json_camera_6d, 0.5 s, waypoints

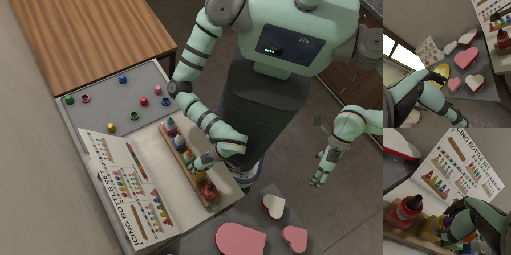R 31 156 1070, -7 43 90, -96 20 -17, 30, tips 12 18 104, 18 60 105, 3 61 104. L 401 136 958, -7 43 90, 31 -85 43, 81, tips 13 10 103, 18 -89 104, 3 -90 105. Base. Camera 1137, 7 -44 -90
{"right": {"position": [0.031, 0.156, 1.070], "rotation": [0.256, 0.879, -0.403, -0.964, 0.202, -0.173], "gripper": 0.030, "thumb": [0.012, 0.018, 0.104], "index": [0.018, 0.060, 0.105], "middle": [0.003, 0.061, 0.104]}, "left": {"position": [0.401, 0.136, 0.958], "rotation": [-0.949, -0.305, 0.077, 0.308, -0.847, 0.433], "gripper": 0.081, "thumb": [0.013, 0.010, 0.103], "index": [0.018, -0.089, 0.104], "middle": [0.003, -0.090, 0.105]}, "base": [0.000, 0.000, 0.000]}

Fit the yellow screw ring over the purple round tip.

{"right": {"position": [0.031, 0.156, 1.071], "rotation": [0.254, 0.878, -0.405, -0.964, 0.199, -0.174], "gripper": 0.034, "thumb": [0.012, 0.015, 0.104], "index": [0.018, 0.063, 0.105], "middle": [0.003, 0.063, 0.105]}, "left": {"position": [0.400, 0.136, 0.958], "rotation": [-0.949, -0.304, 0.079, 0.308, -0.847, 0.433], "gripper": 0.081, "thumb": [0.013, 0.010, 0.103], "index": [0.018, -0.089, 0.104], "middle": [0.003, -0.090, 0.105]}, "base": [0.000, 0.000, 0.001]}
